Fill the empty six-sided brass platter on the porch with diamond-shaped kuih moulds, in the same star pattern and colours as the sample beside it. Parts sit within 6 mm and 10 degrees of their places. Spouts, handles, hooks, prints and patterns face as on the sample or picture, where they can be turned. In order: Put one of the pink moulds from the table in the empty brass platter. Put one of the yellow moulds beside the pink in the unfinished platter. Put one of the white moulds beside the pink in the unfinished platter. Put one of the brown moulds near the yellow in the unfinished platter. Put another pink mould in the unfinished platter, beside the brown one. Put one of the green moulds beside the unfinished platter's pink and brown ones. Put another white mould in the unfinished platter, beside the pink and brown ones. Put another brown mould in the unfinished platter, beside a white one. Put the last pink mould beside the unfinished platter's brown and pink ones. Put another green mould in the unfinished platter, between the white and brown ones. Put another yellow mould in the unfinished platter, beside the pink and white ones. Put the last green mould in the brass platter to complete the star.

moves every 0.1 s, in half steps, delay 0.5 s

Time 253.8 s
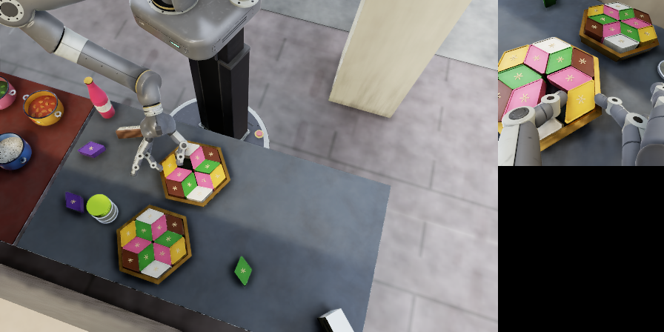C567 R432794379521569431404499471045t500465676i530616664m500533678r470616664e354671432

Ri500507495r500507495
Rt500498500i500506495r500506495
hold
R500494500i500501499r500502498
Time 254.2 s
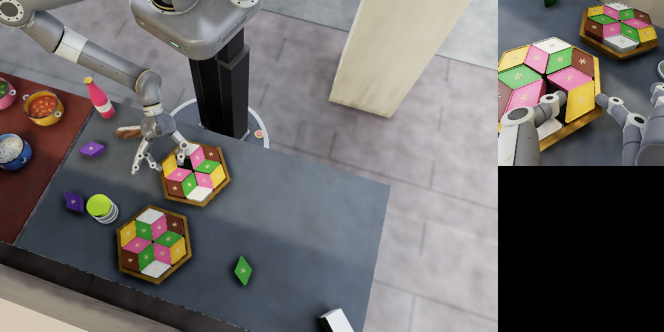C567 R432794379521569431404499471050t500462676i530616664m500536678r470616664e354671432

R500480500i500503497r500504496e501480496
R507460491i500503497
R520440474500502500500i500505496
R534440452i500503497r500503497
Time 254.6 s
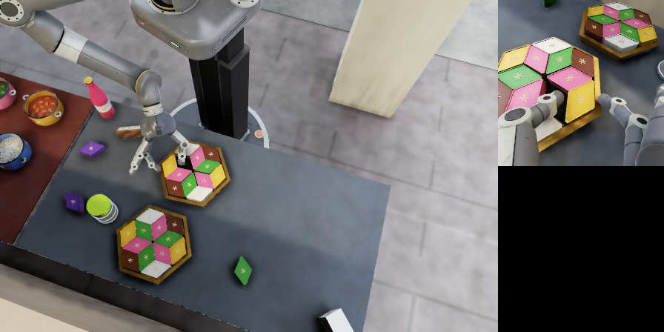C567 R432794379521569431404499471059t500458676i530624658m500540678r470623659e354671432

R551456431500504500500e529484435
R561474417500506500500i500505496e535504420
R564488414i500505496r500503497e541518420
R564496414498504499500e547524420
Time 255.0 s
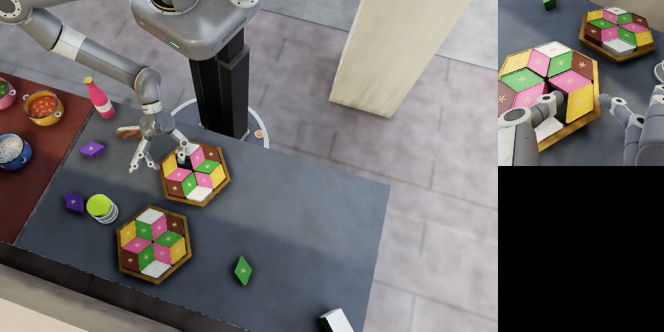C567 R433789379521569431404499471059t500458676i530620661m500540678r470622660e355666431

R563500416498506499500
R564500414500506500500r500503497
R564498414500504500500
R564498414500504500500r500503497
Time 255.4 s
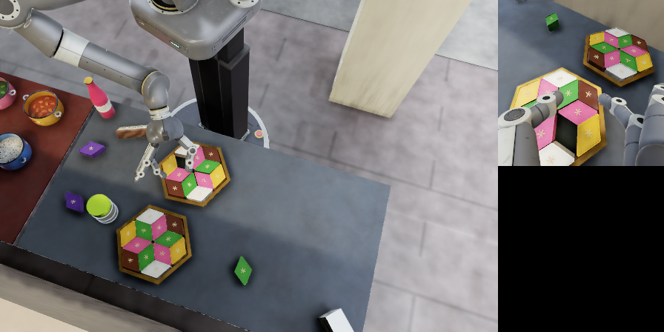C567 R443779364519569430404500474060t500457676i530620661m500540678r470621661e360661418

R564498414500504500500r500503497
R564500414500504500500r500503497
R563500416500506500500r500503497
R561498415
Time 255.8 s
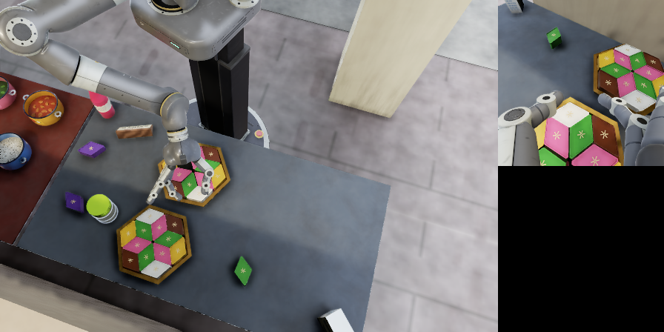C567 R457779345516569430403500477060t500457676i530625657m500540678r470619662e372666401

R562498413500504500500r500505496
R564500414500506500500e574514458
R563504416
R557514424500504500500r500505496
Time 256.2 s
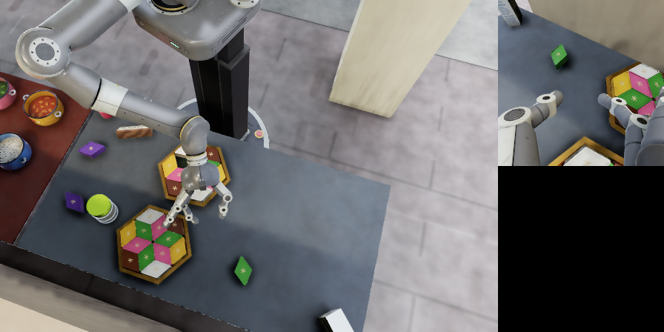C567 R471779326514569429402500481060t500457676i530625657m500540678r470617664e386668387

R545528436498504499500r500504496
R531534455
R515532477r500504496
R504522495500500500500
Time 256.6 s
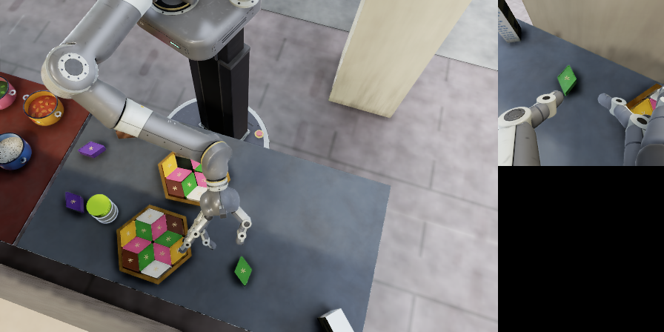C567 R485779307511570429401500485060t500457676i530625657m500540678r470619662e402670376

hold
R498502501
hold
hold
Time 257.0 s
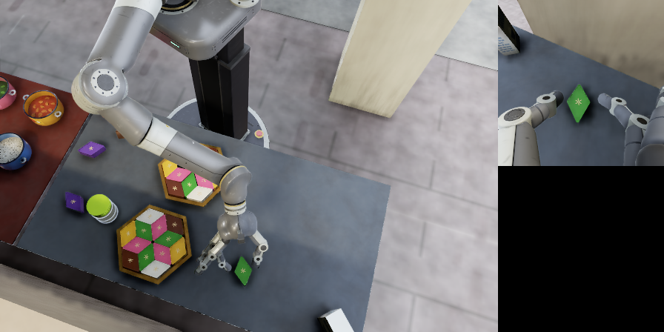C567 R496784292509569429401500487060t500457676i530625657m500540678r470621660e417676371

R499514502
R499528502
R499536502
R500536500e505534504
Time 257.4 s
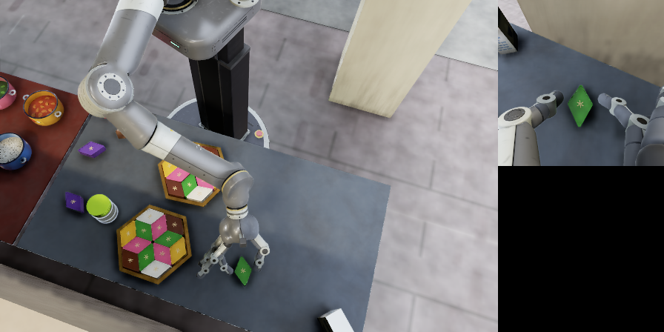C567 R496787292509569429401500487060t500457676i530625657m500540678r470621660e418678371

R499532502
R498522501
R500510500
hold
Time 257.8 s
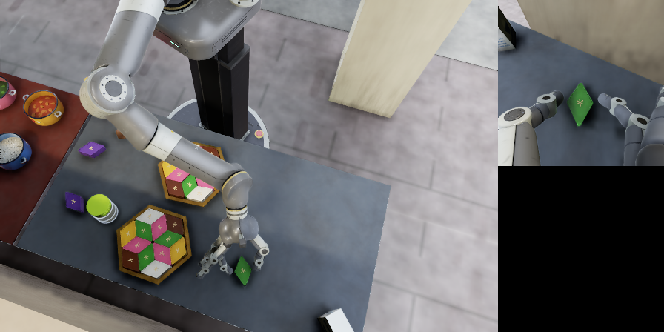C567 R496791292509569429401500487060t500457676i530625657m500540678r470621660e419680371

hold
hold
Rt500505500m500495500r500503497
hold
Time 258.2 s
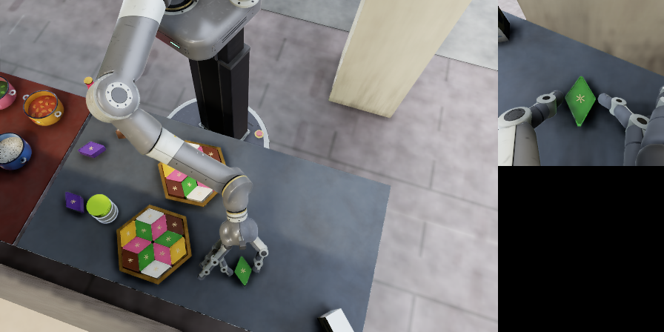C567 R496797292509569429401500487060t500457676i530625657m500540678r470621660e420686371

Rm500495500
Rt500505500m500495500r500504496
Rt500501500m500499500
Rt500501500i500497502m500497499r500503497
R500492500i500496503r500501499
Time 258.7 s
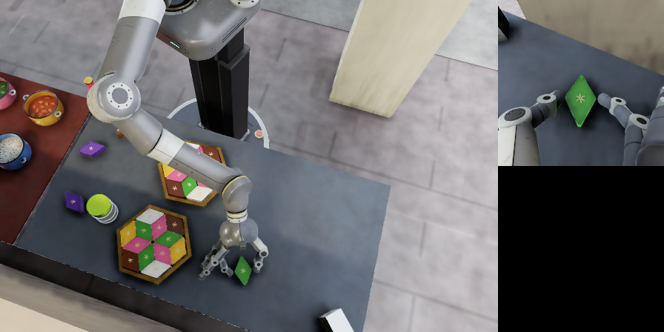C567 R496798292509569429401500487056t500459676i530625657m500539678r470621660e420686371

R499478502t500502500i500494505m500496499r500501499
R494454507i500495504r500501499
R489432518500496500500i500495504
R479426538500492500500
R464434561500486500500e427438523
R453454578500482500500e416452534
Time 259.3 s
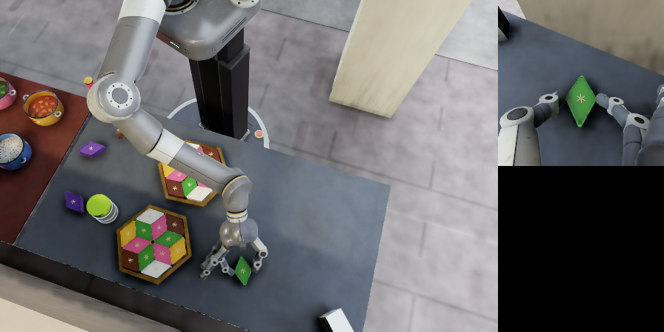C567 R496797292509569429401500487051t500461676i530622659m500536678r470619662e420686371

R447476587500480500500e413466542
R445492591500480500500e411478550
R445498593502480499500
R444500594502480499500
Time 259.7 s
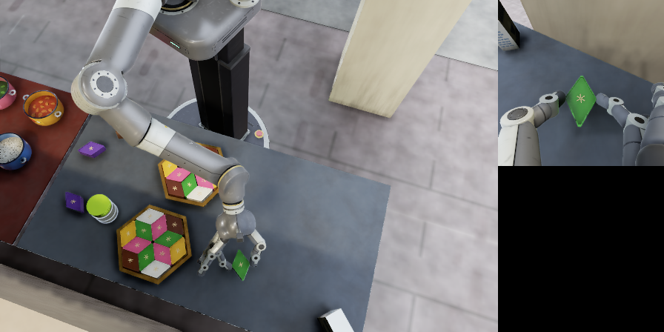C567 R494784296511569429401500484051t500461676i530617663m500536678r470617664e413675372

R444502594500478500500
R445502593500478500500
R445500591501480498500
R445500593501480498500
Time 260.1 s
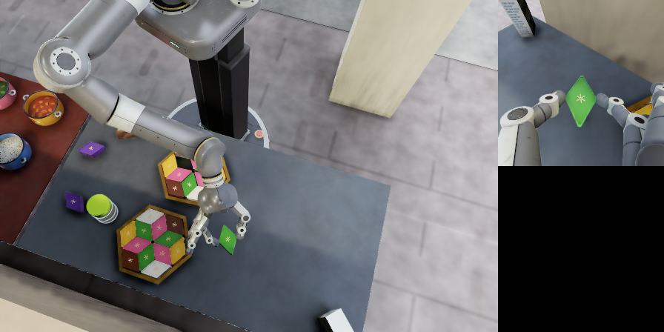C567 R483778315521569431405499470051t500461676i530616664m500536678r470617664e394667381

R445500593500478500500
R445502591500478500500
R445502591502480501500
R445502591502480501500
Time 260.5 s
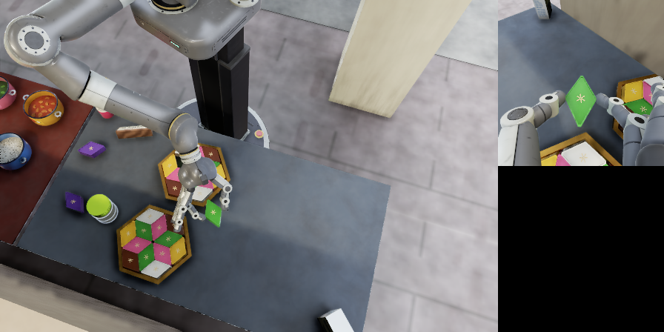C567 R471778335532569435410499456051t500461676i530616664m500536678r470616664e378663394

R445506591501478498500
R449516585501480498500
R457528573502484501500
R469534550502488501500
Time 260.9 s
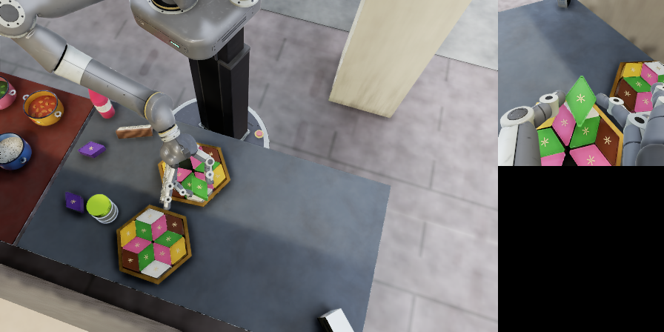C567 R459778355542569441418499442051t500461676i530616664m500536678r470616664e364659413

R485532523
R494522507
R498510501500498500500
hold
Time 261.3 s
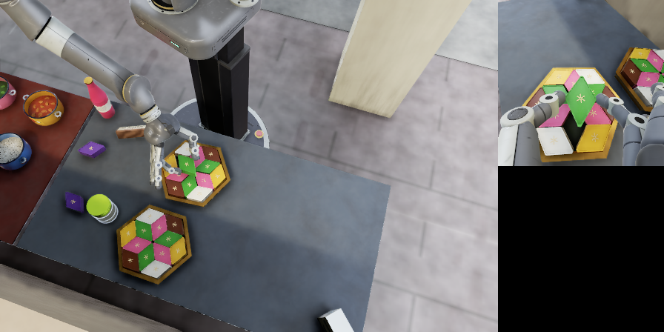C567 R448779375550569448428500430051t500461676i530616664m500536678r470616664e353657437

hold
hold
R499502498
R499506498
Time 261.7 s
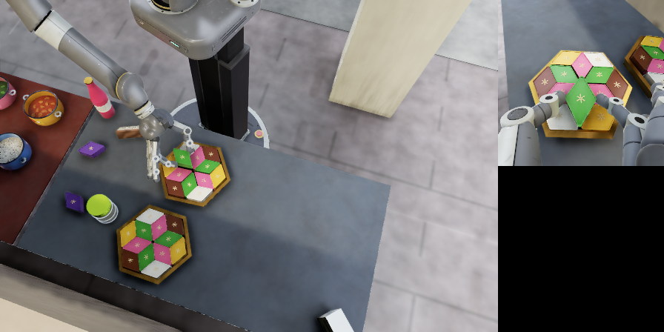C567 R443785382553569451432500427051t500461676i530616664m500536678r470616664e351662447

R498510499
R499514502
R499518502
R499520502
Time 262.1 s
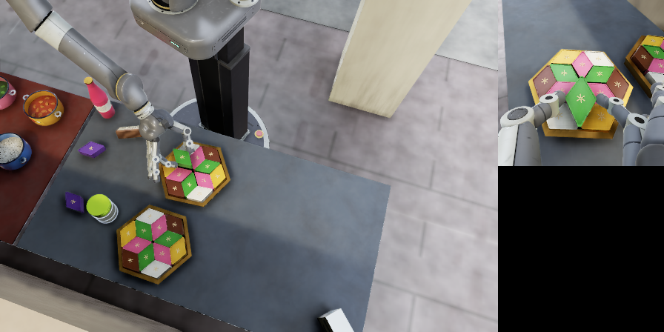C567 R443786382553569451433500426051t500461676i530616664m500536678r470616664e351663447

R500512500
hold
R500500500
hold
